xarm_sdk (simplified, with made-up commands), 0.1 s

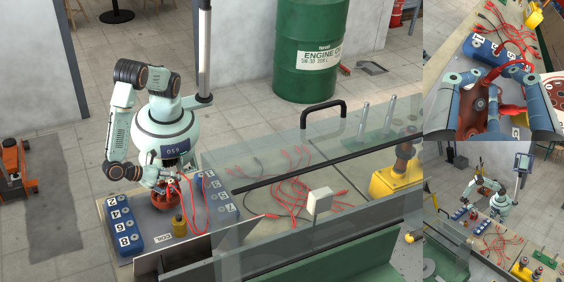R 380 -103 129, 8 87 -49, 100 -9 0, 31, tips 0 -24 147, 19 12 146, -21 11 146. Base. Camera 1617 -423 1280, -74 29 -60, 38 92 -3
arm.set_servo_cartesian([380.4, -102.8, 128.9, 179.9, -60.7, 85.1])
arm.set_gripper_position(187)
arm.move_thumb(0.0, -24.0, 146.7)
arm.move_index(19.3, 11.9, 146.2)
arm.move_middle(-21.2, 11.4, 146.0)
base.move(0.0, 0.0, 0.0)

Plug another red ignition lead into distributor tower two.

arm.set_servo_cartesian([379.8, -102.6, 129.2, 180.4, -51.2, 84.7])
arm.set_gripper_position(232)
arm.move_thumb(0.0, -23.8, 146.8)
arm.move_index(19.5, 12.1, 146.0)
arm.move_middle(-31.8, 15.7, 148.0)
